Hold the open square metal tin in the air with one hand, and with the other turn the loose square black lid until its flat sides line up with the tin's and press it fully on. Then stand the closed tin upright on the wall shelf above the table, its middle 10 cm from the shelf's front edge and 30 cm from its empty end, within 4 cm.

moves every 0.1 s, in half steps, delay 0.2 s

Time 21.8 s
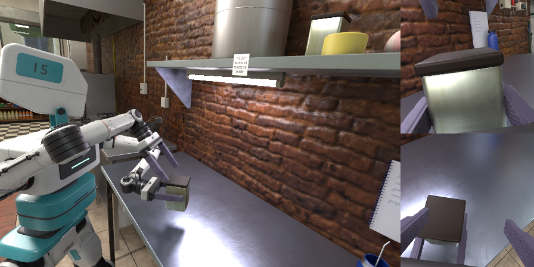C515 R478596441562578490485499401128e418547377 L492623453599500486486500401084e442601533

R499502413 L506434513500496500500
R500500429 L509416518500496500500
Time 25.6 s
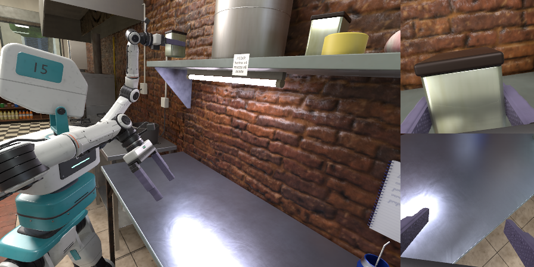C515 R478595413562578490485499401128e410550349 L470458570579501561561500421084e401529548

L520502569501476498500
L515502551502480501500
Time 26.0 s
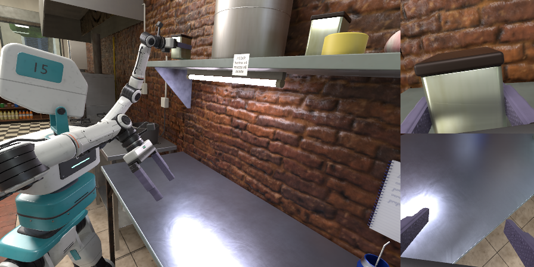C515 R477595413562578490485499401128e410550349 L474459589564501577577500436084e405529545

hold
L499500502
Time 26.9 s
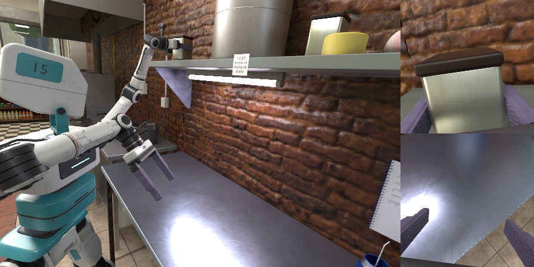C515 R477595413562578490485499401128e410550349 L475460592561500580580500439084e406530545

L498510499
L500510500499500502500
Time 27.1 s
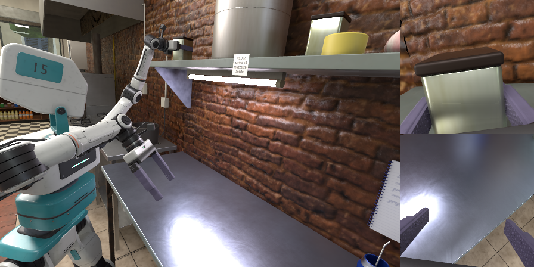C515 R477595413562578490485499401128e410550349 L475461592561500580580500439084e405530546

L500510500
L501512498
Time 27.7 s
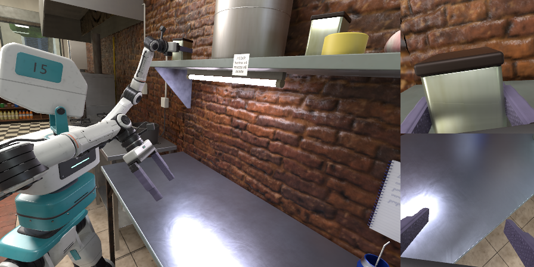C515 R477595413562578491485500401128e410550349 L475463592561500580580500439084e405532548

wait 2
L502500501500500500526
hold
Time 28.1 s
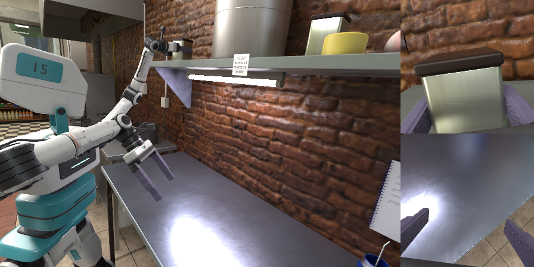C515 R477595413562578490485500401128e410550349 L475463592561500580580500439084e405532549

hold
hold
L500500500500500500518
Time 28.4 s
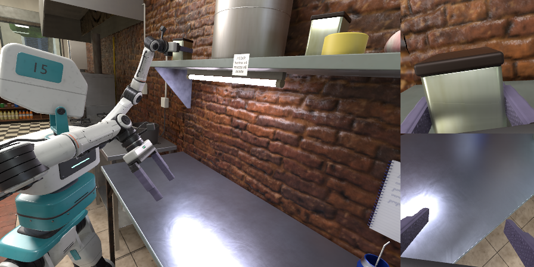C515 R477595413562578490485500401128e410550349 L475463592561500580580500439092e405531548

L494500492
L487500481
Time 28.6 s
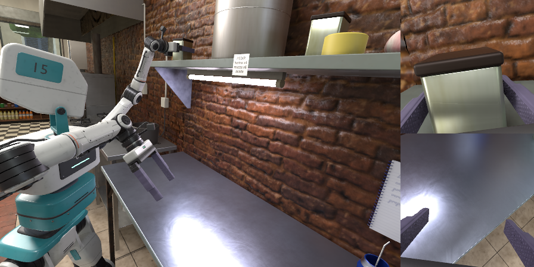C515 R477595413562578490485499401128e410550349 L475463592561500580580500439110e405531548

L471498465
L458498449
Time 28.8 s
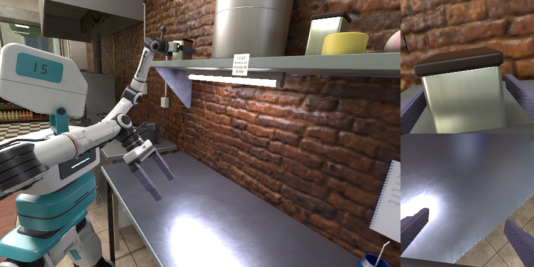C515 R477595413562578490485499401128e410550349 L474463591561500580580500439128e405532549

L449496435
L444496427
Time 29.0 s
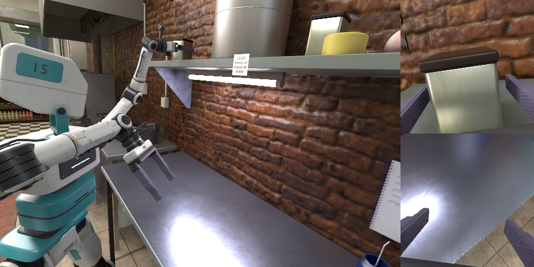C515 R477595413562578490485499401128e410550349 L471463587561500580580500439128e404532549

L446498428
L449498435
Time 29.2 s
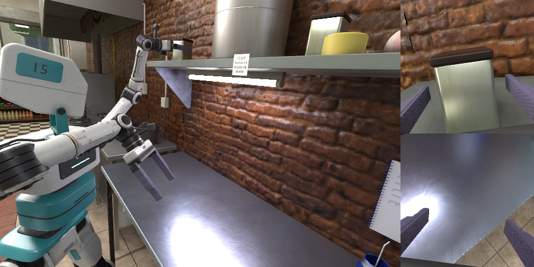C515 R477595413562578490485499401128e410550349 L466462581561500580580500439128e404531549

L462498450
L475500467
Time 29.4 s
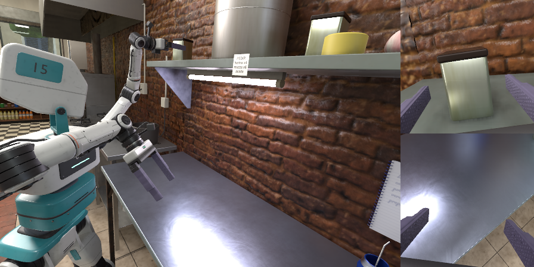C515 R477595413562578490485500401128e410550349 L459462571561499580580500439128e402529548

L487500483
L496500494
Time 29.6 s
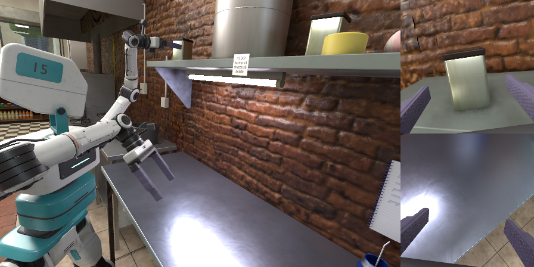C515 R477595413562578490485500401128e410550349 L455462566561500580580500439128e401528546

hold
hold
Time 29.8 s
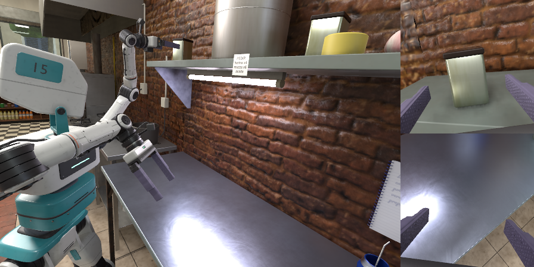C515 R477595413562578490485499401128e410550349 L454462565561500580580500439128e401527546

hold
hold
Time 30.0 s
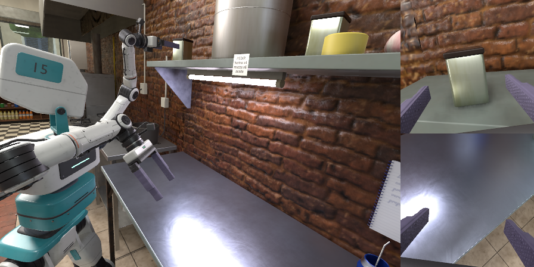C515 R477595413562578490485499401128e410550349 L454462564561500580580500439128e401527546

hold
hold
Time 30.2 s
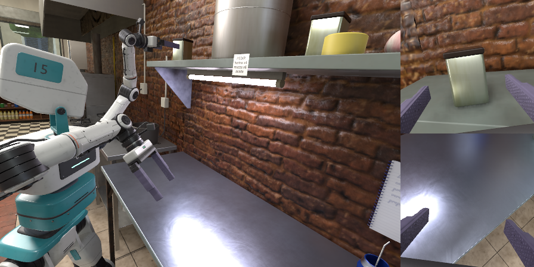C515 R477595413562578490485499401128e410550349 L454462564561500580580500439128e401527546

hold
hold
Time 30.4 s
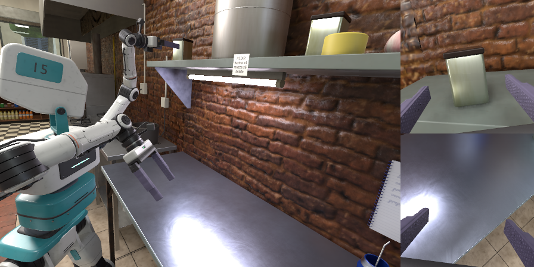C515 R477595413562578490485499401128e410550349 L454462564561500580580500439128e401527546

hold
hold
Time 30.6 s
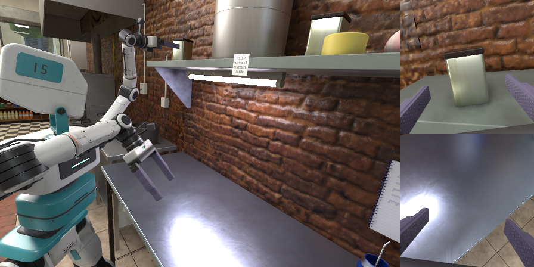C515 R477595413562578490485499401128e410550349 L454462564561500580580500439128e401527546

done
